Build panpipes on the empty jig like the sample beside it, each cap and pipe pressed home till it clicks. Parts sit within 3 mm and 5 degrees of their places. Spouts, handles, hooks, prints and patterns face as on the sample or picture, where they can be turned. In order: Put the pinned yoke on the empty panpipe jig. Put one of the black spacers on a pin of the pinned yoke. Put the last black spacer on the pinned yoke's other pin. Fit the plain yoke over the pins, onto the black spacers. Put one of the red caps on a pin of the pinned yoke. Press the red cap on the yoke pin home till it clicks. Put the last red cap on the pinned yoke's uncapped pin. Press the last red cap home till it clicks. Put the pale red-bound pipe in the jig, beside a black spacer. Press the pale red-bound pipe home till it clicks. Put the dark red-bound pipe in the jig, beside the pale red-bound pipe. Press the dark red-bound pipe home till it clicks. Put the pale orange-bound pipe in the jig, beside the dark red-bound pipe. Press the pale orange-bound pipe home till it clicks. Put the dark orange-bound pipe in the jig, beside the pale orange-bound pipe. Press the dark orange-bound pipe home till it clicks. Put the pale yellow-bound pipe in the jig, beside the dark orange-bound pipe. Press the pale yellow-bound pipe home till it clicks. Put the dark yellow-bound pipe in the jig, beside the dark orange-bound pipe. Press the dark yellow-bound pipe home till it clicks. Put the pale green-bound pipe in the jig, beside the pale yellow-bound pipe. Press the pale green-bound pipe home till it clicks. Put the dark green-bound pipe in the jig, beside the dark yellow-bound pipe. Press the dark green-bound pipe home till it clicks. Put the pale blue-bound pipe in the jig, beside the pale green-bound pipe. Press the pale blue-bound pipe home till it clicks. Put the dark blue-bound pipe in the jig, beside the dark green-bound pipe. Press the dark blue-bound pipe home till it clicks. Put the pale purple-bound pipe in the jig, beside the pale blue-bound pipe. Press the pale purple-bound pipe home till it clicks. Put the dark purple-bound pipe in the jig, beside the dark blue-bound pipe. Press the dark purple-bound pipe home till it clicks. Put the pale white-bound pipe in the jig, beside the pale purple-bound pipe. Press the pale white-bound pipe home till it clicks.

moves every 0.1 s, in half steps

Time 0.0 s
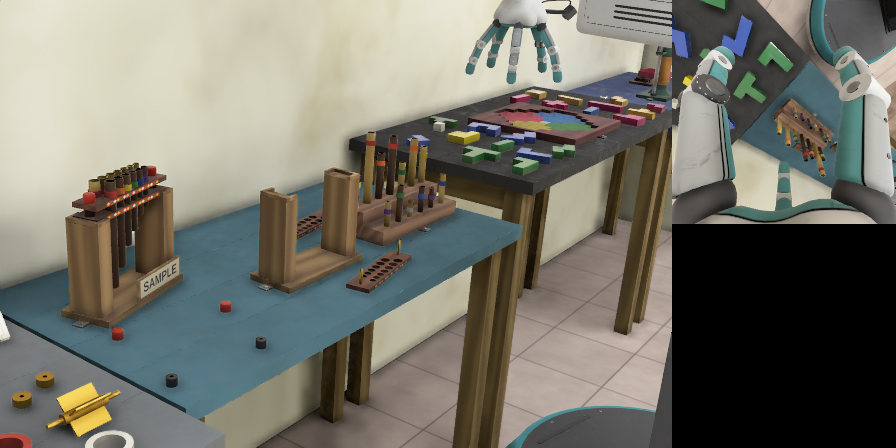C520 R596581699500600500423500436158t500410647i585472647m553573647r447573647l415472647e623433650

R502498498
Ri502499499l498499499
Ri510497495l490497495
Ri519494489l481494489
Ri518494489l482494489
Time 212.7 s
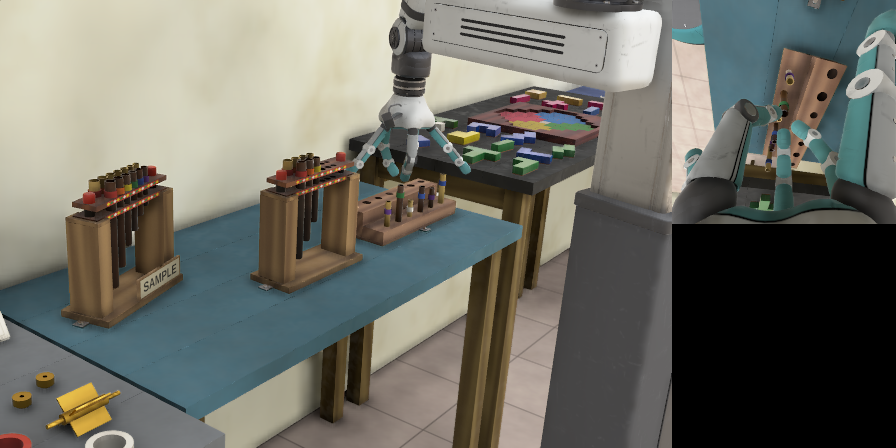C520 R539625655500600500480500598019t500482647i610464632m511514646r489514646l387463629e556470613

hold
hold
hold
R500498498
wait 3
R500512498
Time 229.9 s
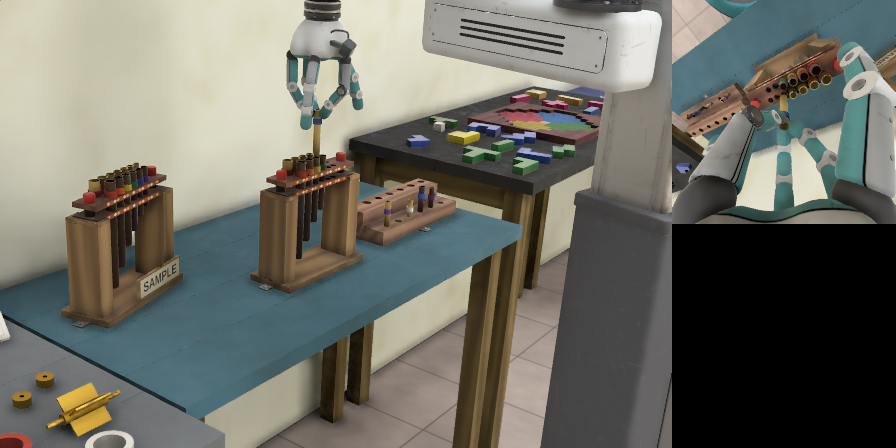C520 R498587613500600500412500547007t500489646i589471645m507509646r493510646l411471645e540438577

hold
R504498501
R505498503t500513492m491490492
hold
hold
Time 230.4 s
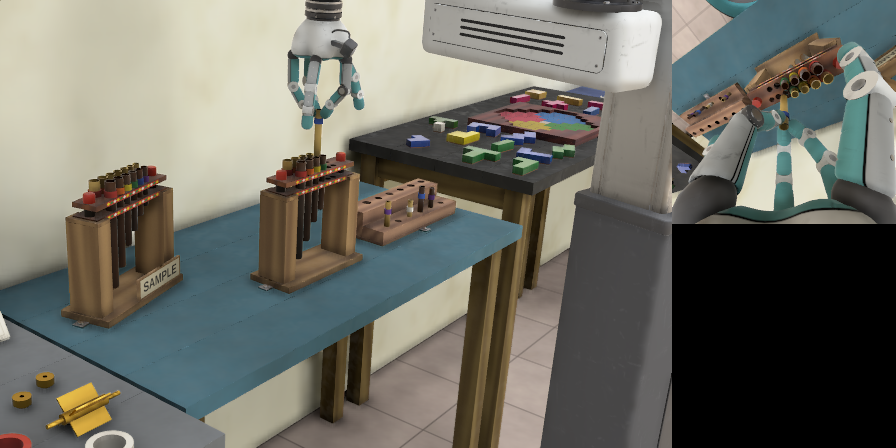C520 R499587613500600500412500548007t500489646i589471645m507509646r493510646l411471645e540438577

hold
R502500498
R501504496
R499508494
R499508494
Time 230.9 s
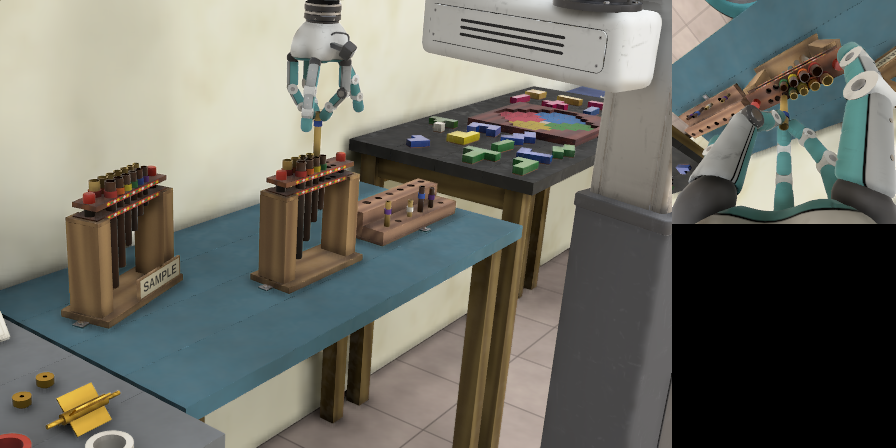C520 R498589612500600500412500548007t500489646i589471645m506509646r493510646l411471645e539439577

R501508496
R502508498
R502510500
R502510500
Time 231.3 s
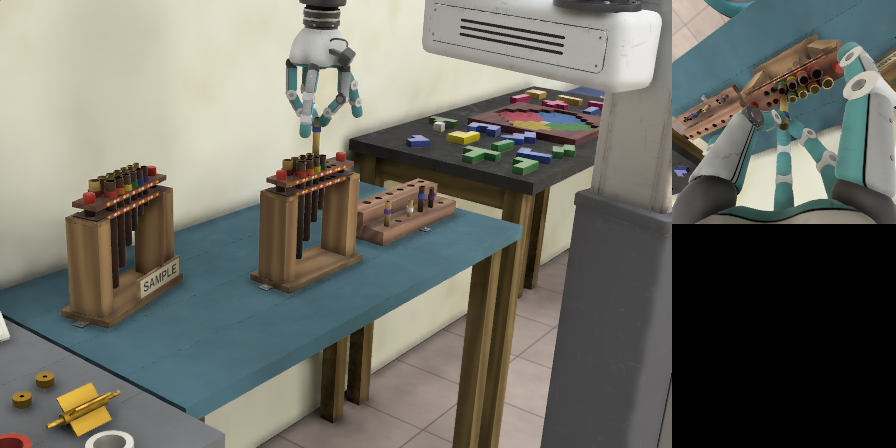C520 R498591612500600500412500547007t500489646i589471645m506509646r493510646l411471645e538440578

R504508501
R504504499
hold
hold
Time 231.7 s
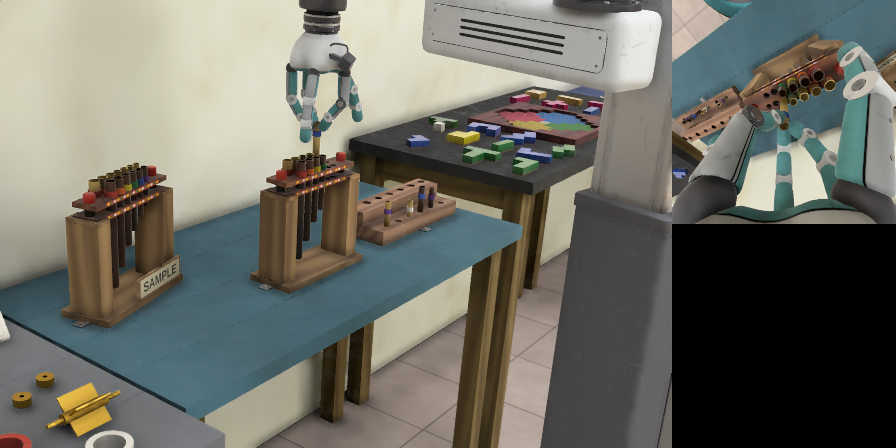C520 R498592612500600500412500548007t500489646i589471645m506509646r493510646l411471645e537441579

R502500500
R502510500
R502520500
R502528500
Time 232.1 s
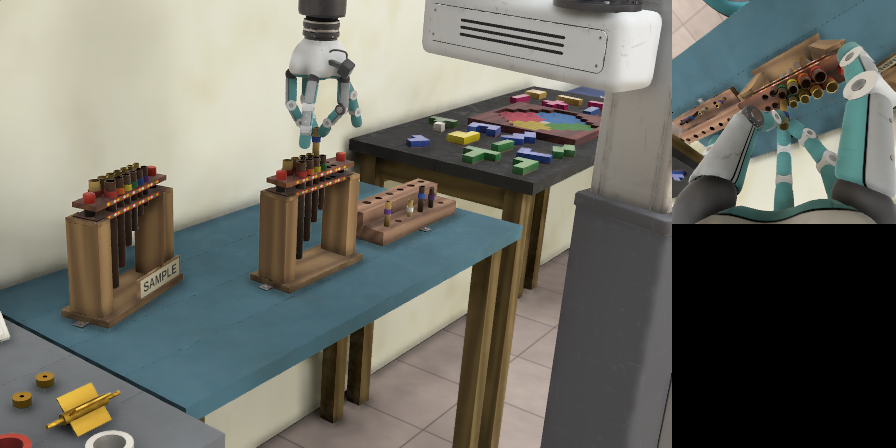C520 R498596612500600500412500548007t500489646i589471645m506509646r493510646l411471645e536443580

R504532501
R504530501r509490492
R504522501t500509494m493493494r507493494
R504512499t500503498m498497498r502497498
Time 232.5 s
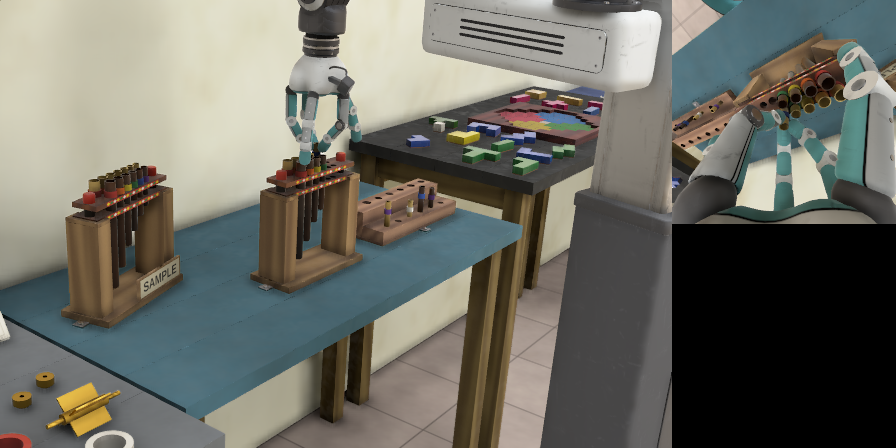C520 R499602612500600500412500548007t500489646i589471645m507510646r493510646l411471645e534448582

R502504498t500499500m500501500r499500500
Rm500501500r500501500
R502498500m500501500r500501500
Rt500499500m500501500r500501500
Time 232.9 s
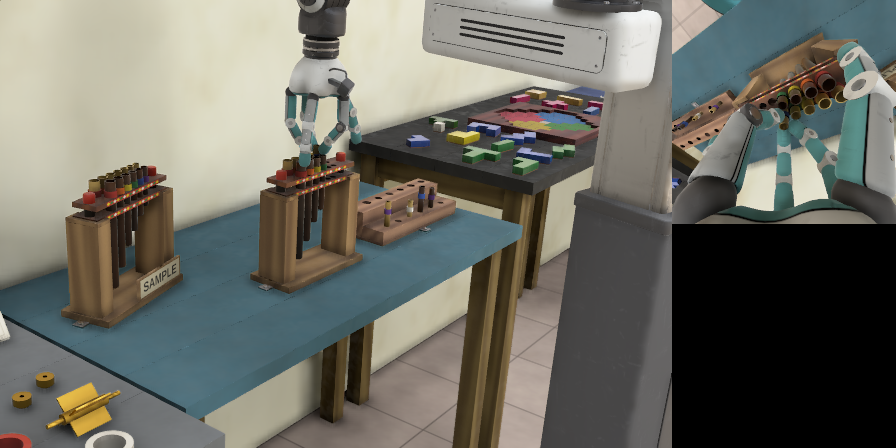C520 R498602612500600500412500548010t500487646i589471645m507511646r492511646l411471645e533448582

Rt500498500i503499499m501502500r499502500l497499499
Rt500497500m502502500r498502500
Ri505498498l495498497
Ri512496493r499501500l489496493
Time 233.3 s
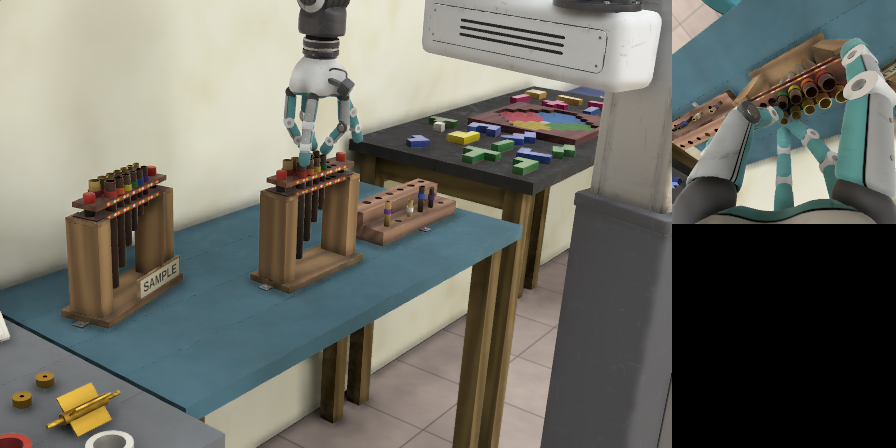C520 R498602612500600500412500548016t500484646i593470643m509513646r490513646l407470644e533448582

Ri515495491l487496492
R498494502t500496500i514496490m502503500r498503500l487496491
R492484506t500493500i511497491m504506500r496506500l488497491
R481482512t500490500i505498495m506508500r494508500l491497493
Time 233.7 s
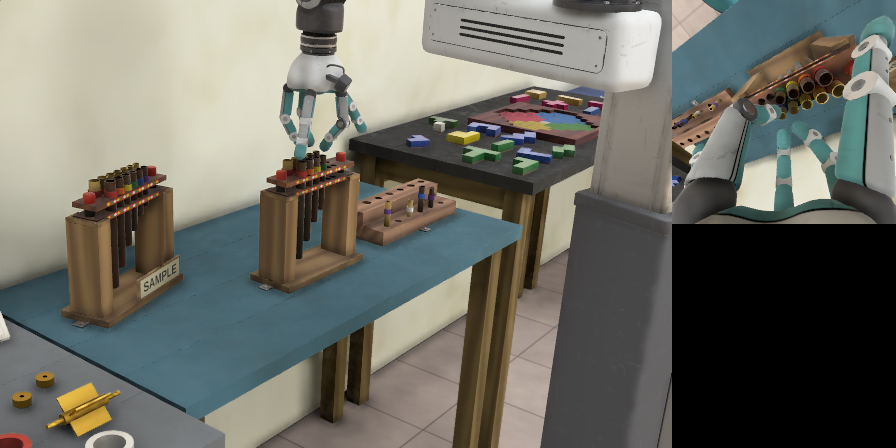C520 R497600613500600500412500548024t500480646i607466635m511516646r488516646l392465633e533448582

R467490517t500489500i507498493m507509500r493509500
R467498517t500490500m506509500r494509500l497499497
R483504511
R497508503i506498494
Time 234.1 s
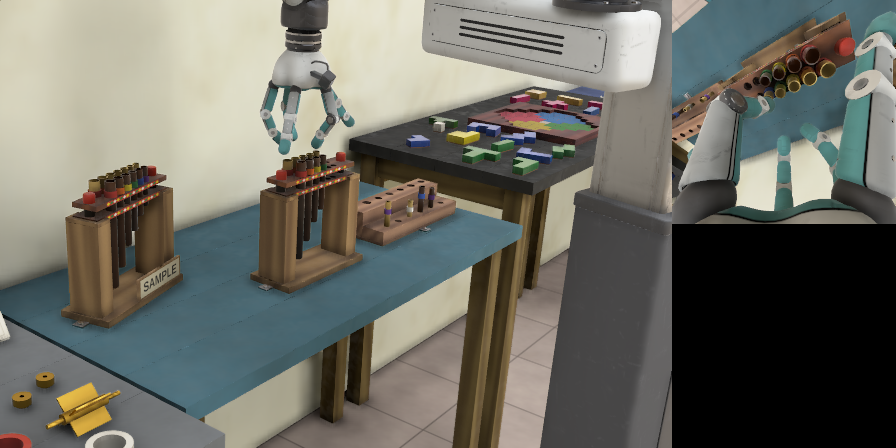C520 R491601616500600500412500548046t500469646i609465633m518525646r482525646l390464631e532450582

R502510498i504498496l497499497
R504514499
R504518499i504499496
R504520499t500498502
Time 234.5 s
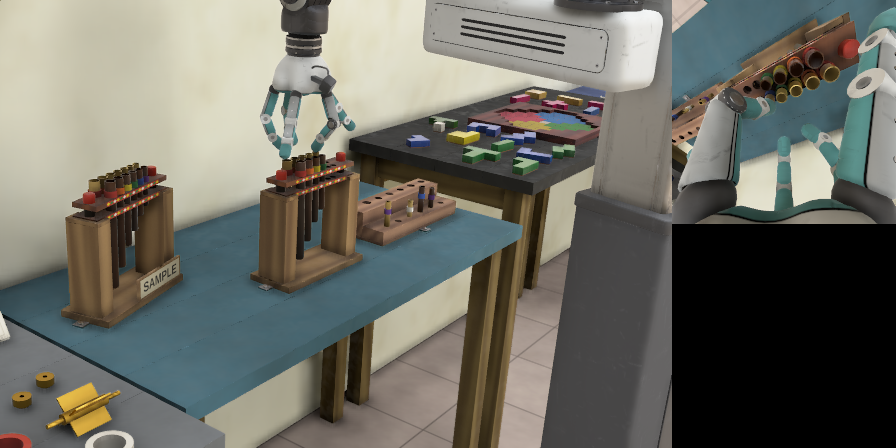C520 R492602616501600500412501548046t500471644i611464631m518526646r481526646l389464631e531452583

Rt500497503
Rt500495503i502499498
Rt500494504
R502518500i503499497
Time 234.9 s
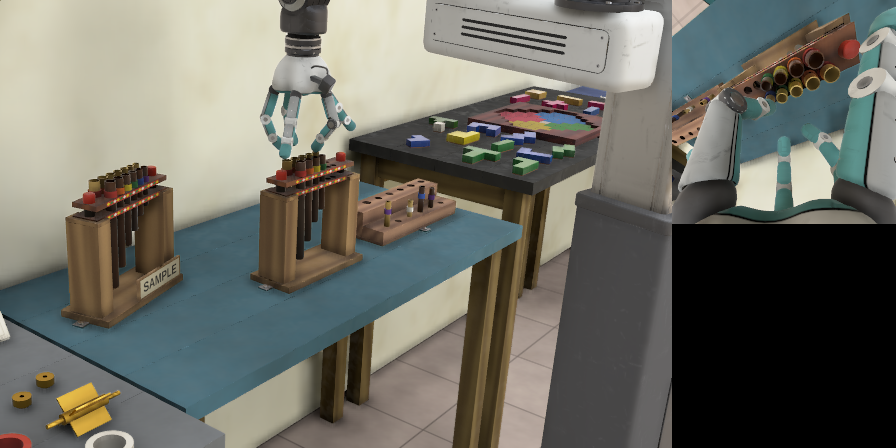C520 R492602616502600500412502548046t500471644i611464631m518526646r481526646l389464630e530452583

R502506500t500493504
R500486500t500492505i502499498
R508458508501502504500t500498502m499498500r501498500l499500499
R526428520501510504500t500506499m497495500r503495500
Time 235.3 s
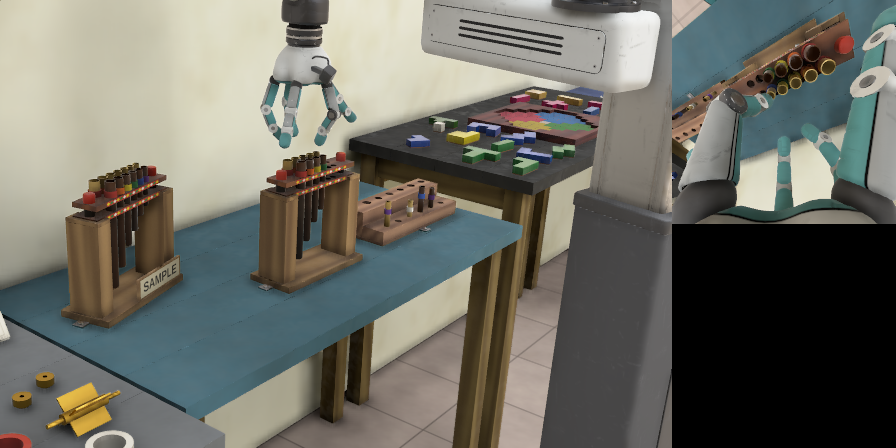C520 R492599617501600500412501548050t500465649i612464630m518526646r481526646l389464630e533449582

R549432538502518502500t500512498i501500499m495492500r505492500
R567470556500526500500t500513499m494491500r507491500
R575508568500530500500t500505499m498497500r502497500
R577530569500532500500t500505497i499500500m497497498r503497498l499499499
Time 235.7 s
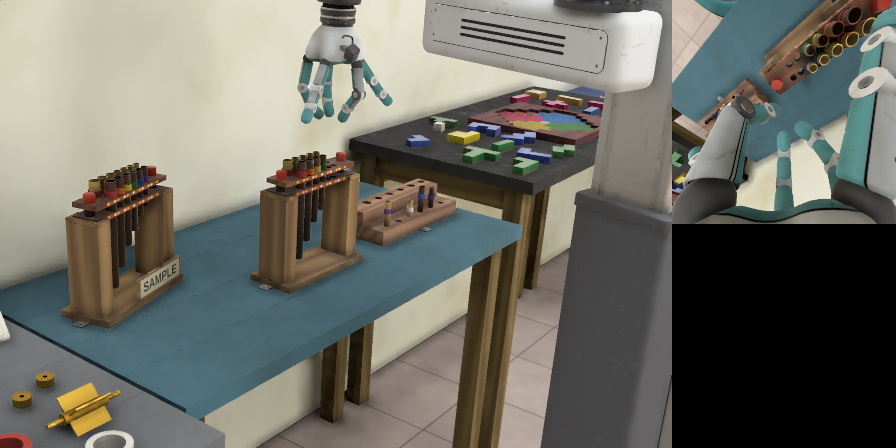C520 R507592630499600500425500566029t500478646i611464631m513518646r487518646l390464632e542444586

R575538566500532500500t500501500i501499499m499499500r501499500l498499497
R578540565500530500500t500503501i502499498m498497501r502497501
R577540567502530500500m499498501
R575542566502532498500r501499500
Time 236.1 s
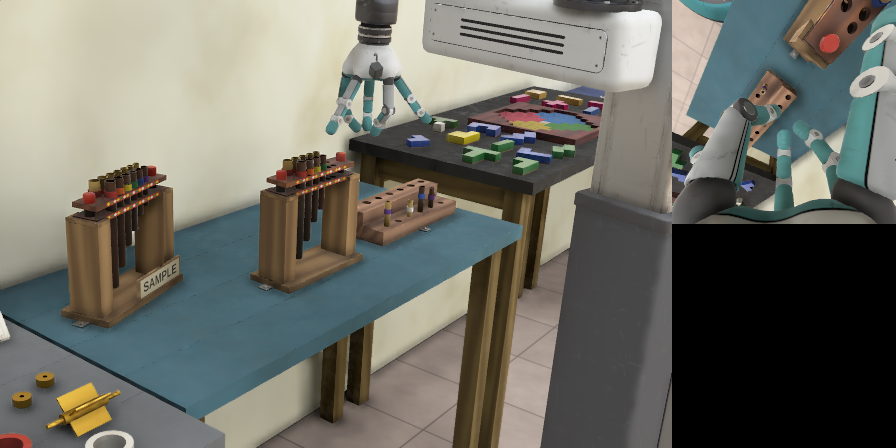C520 R523602645499600500442500582023t500481647i612463630m512516647r488516647l391464633e549450598

R575544566500530498500t500506497i500501500m496495497r504495497l497499498
R574548564500530500500t500501500i501500499m499499500r501498500l496499496
R572550561502530500500t500503499i500500499m499498499r502498499
R572550561502528500500t500505498i499500501m498496498r503496498l501501501
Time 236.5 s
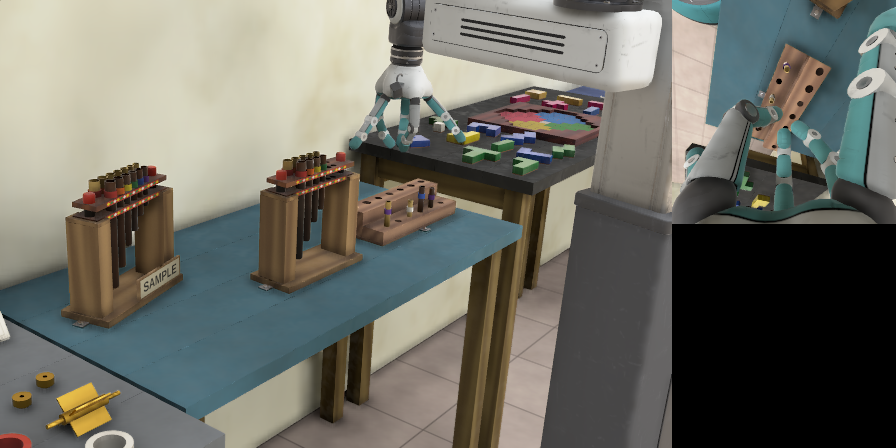C520 R539613660499600500463500593017t500484646i610464632m510514646r490514646l388464630e557461609

R568554561502528500500t500499501i503499497m500500501r500500501l498500499
R563560555500526498500i503499497r499501501
R548560542500520498500t500496502
R526552520502510500500i503499497
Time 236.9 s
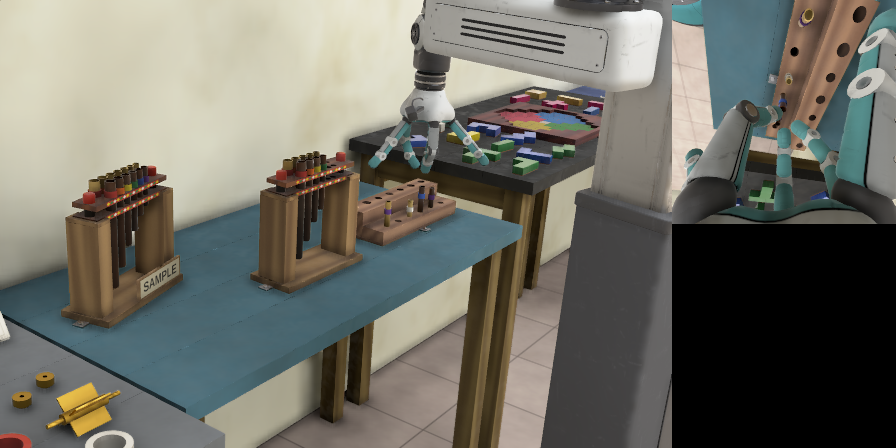C520 R551626671500600499479501598018t500483647i610464632m510514647r490514646l387464629e565475618

R509536504
hold
hold
R498498500
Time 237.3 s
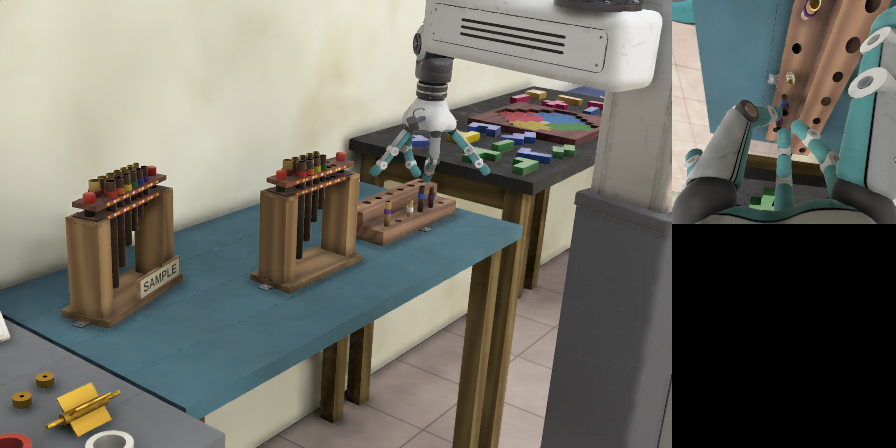C520 R551629671499600500479500598018t500483647i611464631m510514647r490514646l387464629e565479619

hold
R500498498
hold
hold
R498498498
